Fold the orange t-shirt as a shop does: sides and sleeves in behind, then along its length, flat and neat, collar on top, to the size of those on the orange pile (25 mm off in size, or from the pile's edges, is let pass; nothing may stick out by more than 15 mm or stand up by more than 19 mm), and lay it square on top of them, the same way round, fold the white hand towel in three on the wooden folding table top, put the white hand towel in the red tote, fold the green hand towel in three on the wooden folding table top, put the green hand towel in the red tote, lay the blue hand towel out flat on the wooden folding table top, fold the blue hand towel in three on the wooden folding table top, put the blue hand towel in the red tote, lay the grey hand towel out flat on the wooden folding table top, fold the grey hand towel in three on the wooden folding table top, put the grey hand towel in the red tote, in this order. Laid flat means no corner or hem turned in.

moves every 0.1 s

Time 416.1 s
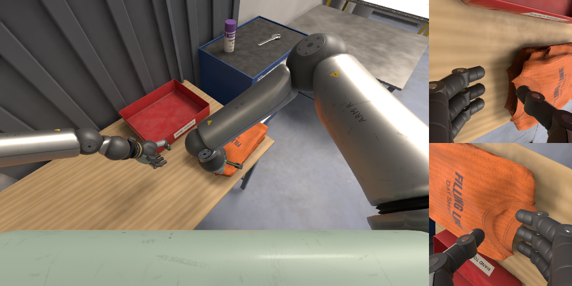C558 R505659334513589544474546415040t500471645i523527646m500528647r477528646e547548321 L445665342537585538560447560039t500530645i523472647m500473646r477472646e367561278 E500557

R495492543495510502500 L489490496497503504500
R495492544495511502500 L489490496497503504500
R495492542495511502500 L489490496497503503500
R495492539496510502500 L489490495497502503500
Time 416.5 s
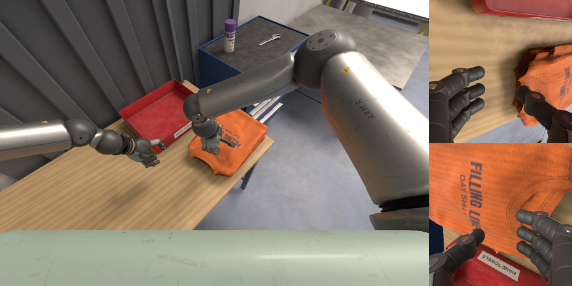C558 R502656353517592535459538417040t500471645i523527646m500528647r477527646e550547321 L439661340535588532565453560039t500530645i523472647m500473646r477472646e365558276 E500557

R495493534496509502500 L490491496497502503500
R496494530497507502500 L492492497498502503500
R498496520499504501500 L495495497
R500498508
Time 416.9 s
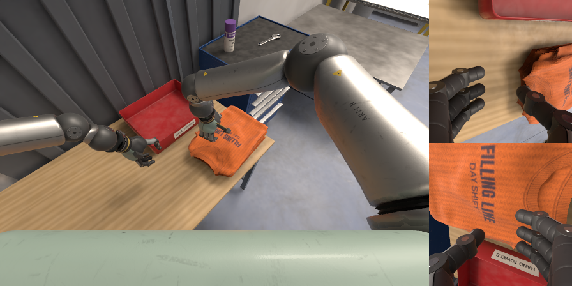C558 R501654364518594529451534420040t500471645i523527646m500528647r477528646e547548321 L436659339532590529567456560039t500530645i523472647m500473646r477472646e364555274 E500557

hold
hold
B501499500
B506494500
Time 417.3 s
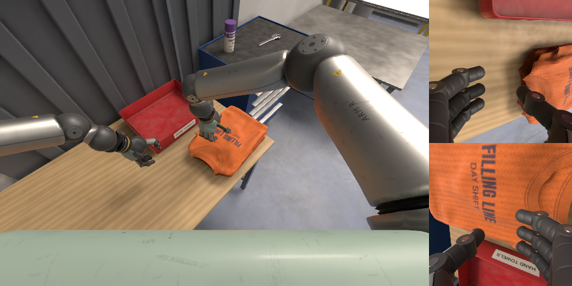C558 R501654365518594530451535420040t500471645i523527646m500528647r477528646e547548321 L436659339532590529567456559039t500530645i523472647m500473646r477472646e364556275 E500557

R501499500 L501499500 B516485500
B527475500
B535467500
B540462499
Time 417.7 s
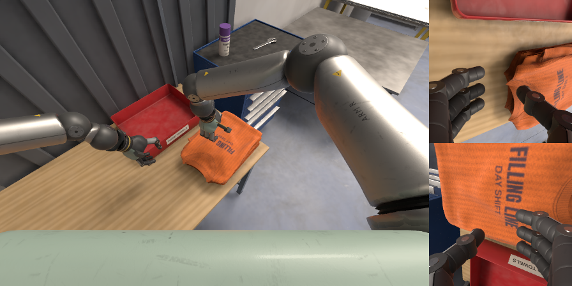C558 R502654366518594530451535420040t500471645i523527646m500528647r477528646e546548320 L437659340532590529567456560039t500530645i523472647m500473646r477472646e363556274 E500557

B541461499
R499498496500500500500 L499498497500500500500 B539463500
B532470500
B524478500
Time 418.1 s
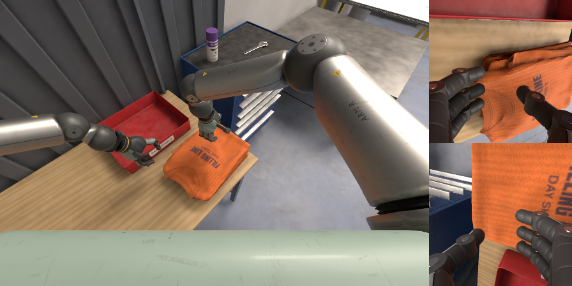C558 R500654364517594529451534420040t500471645i523527646m500528647r477527646e543548318 L435659338532590529568457560039t500530645i523472647m500473646r477472646e361555271 E500557

B512489500
hold
hold
L499499497
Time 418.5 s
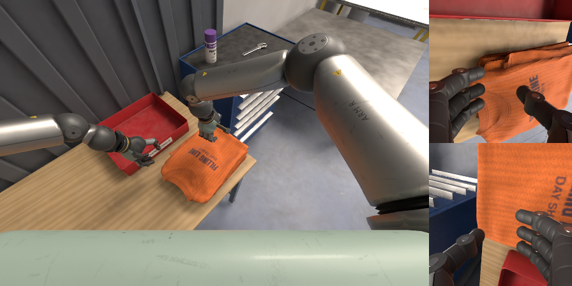C558 R500653364518594530451535420040t500471645i523527646m500528647r477528646e547548321 L436659339532590529567456560039t500530645i523472647m500473646r477472646e364555274 E500557

hold
hold
hold
hold
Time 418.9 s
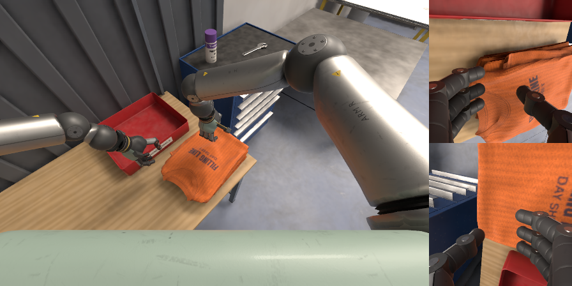C558 R501654365518594529451534420040t500471645i523527646m500528647r477528646e546548320 L436659339532590529567457560039t500530645i523472647m500473646r477472646e364555274 E500557

hold
L499498497500500500500
L500499498
R501502503500501500500
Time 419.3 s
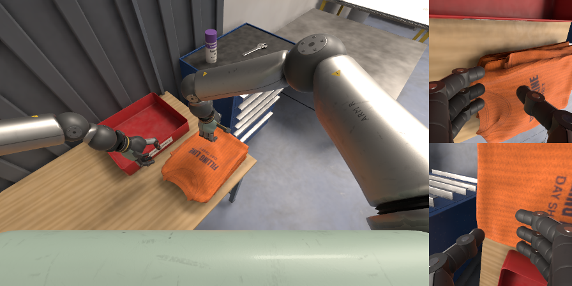C558 R501654365518594530451535420040t500471645i523527646m500528647r477528646e547548321 L436659339532590529567456560039t500530645i523472647m500473646r477472646e364555275 E500557

R502508509499502501500
R501513514499503501500 L502499500
R499515518499505501500
R498517519499506501500
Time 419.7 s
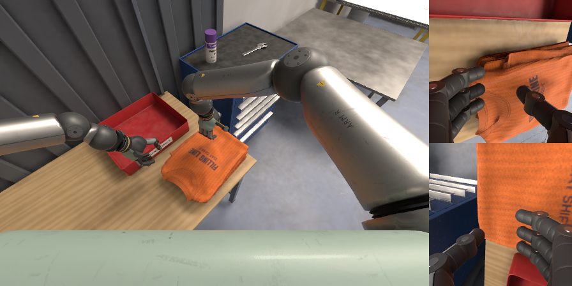C558 R500660372519595526445532423040t500471645i523527646m500528647r477527646e542553320 L436659339532590529567457560039t500530645i523472647m500473646r477472646e364555275 E500557

R499519520498506501500
R499520519499506501500e476533488
R500521516499504501500e474537485
R502521512499503501500e471533482
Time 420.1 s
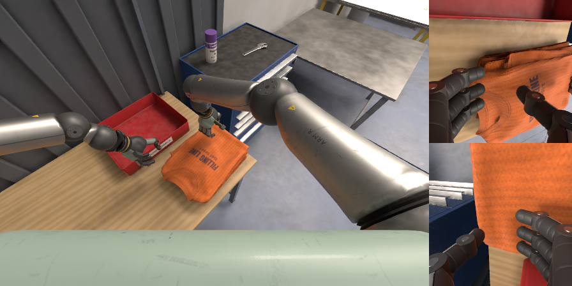C558 R500670380519596522440529426040t500471645i523527646m500528647r477528646e532566316 L436659339532590529567457560039t500530645i523472647m500473646r477472646e364555275 E500557

R502518508e470527481
R501512504e474520482
R501504500e487510490
Re496504495
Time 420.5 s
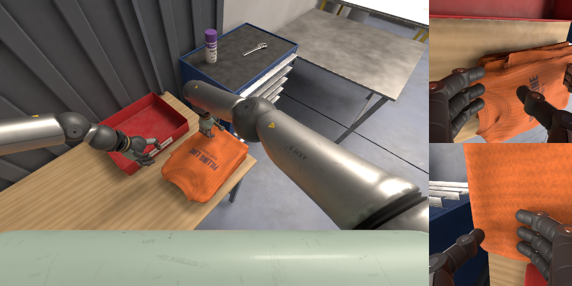C558 R499674382519596522439529426040t500471645i523527646m500528647r477528646e523574310 L436659339532590529567457560039t500530645i523472647m500473646r477472646e364555275 E500557

R503498498501500500500
hold
hold
R502499497
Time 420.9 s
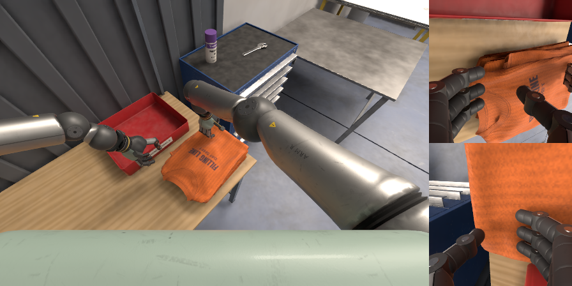C558 R499674382519595523439530427040t500471645i523527646m500528647r477528646e523574310 L436659339532590529567457560039t500530645i523472647m500473646r477472646e364555275 E500557

hold
R502500497
R502500497
R502501497
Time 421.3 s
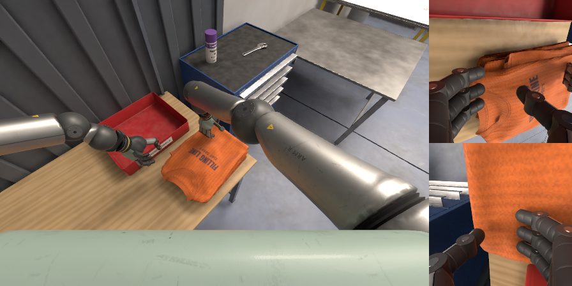C558 R499675382519596523439530427040t500471645i523527646m500528647r477528646e522575309 L436659339532590529567457560039t500530645i523472647m500473646r477472646e364555275 E500557

R503501497
R502500496
R502500496
hold
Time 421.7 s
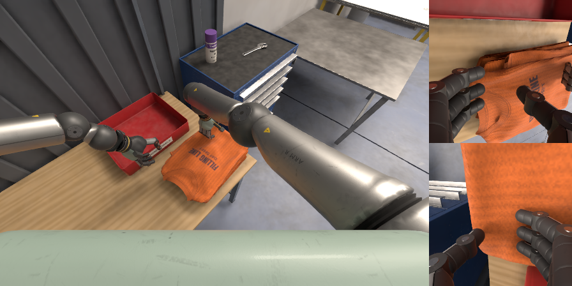C558 R499676382519596523439530427040t500471645i523527646m500528647r477527646e521576308 L436659339532590529567457560039t500530645i523472647m500473646r477472646e364555275 E500557

R503500497
R503500497e496503497
R502501496
R502500497e499501499
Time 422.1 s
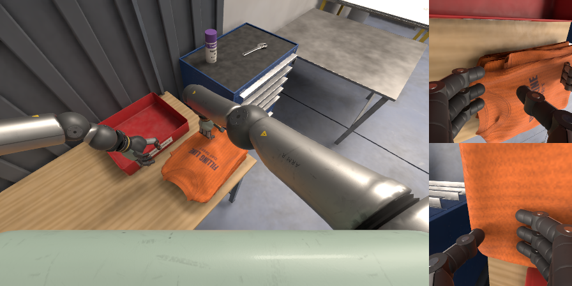C558 R499677382519596523439530427040t500471645i523527646m500528647r477527646e520577307 L436659339532590529567457560039t500530645i523472647m500473646r477472646e364555275 E500557

R502500497
hold
R502499496
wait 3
R503499497
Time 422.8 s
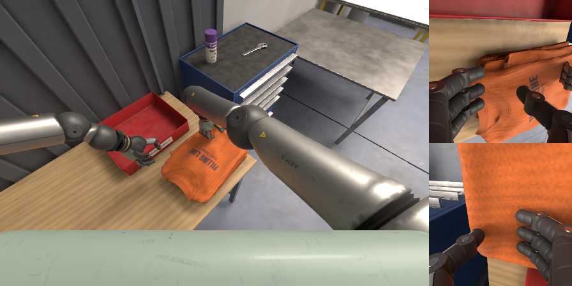C558 R499677382519595523439530427040t500471645i523527646m500528647r477527646e520577307 L436659339532590529567457560039t500530645i523472647m500473646r477472646e364555275 E500557

R504499499
R504500499
R504500499
R505500499
